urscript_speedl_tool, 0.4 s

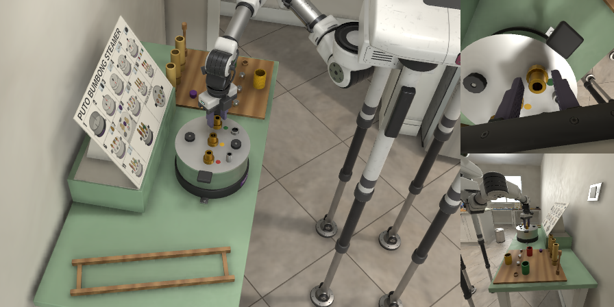R 25 1322 1215, 1 100 -1, 76 0 65, 41. Base. Camera 1481, 4 77 63, 100 -5 0

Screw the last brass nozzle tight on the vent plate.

speedl(in_tool([0.000, -0.001, 0.006, -0.01, 0.00, -2.02]), a=5)
rq_move(160)
set_base([0.000, 0.000, 0.000])
